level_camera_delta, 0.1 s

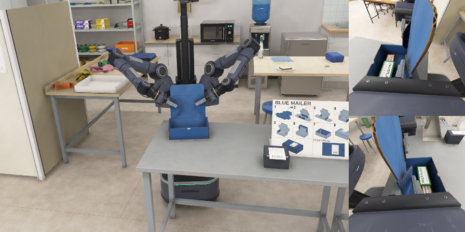R -29 741 1935, 85 53 -3, -1 -4 -100, 24. L 109 740 1939, -86 51 -2, 0 4 100, 11. Base. Camera 912, -2 39 92, 100 5 0

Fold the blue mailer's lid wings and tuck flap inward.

R500500500500500500476 L500501501500501497489 B500500500
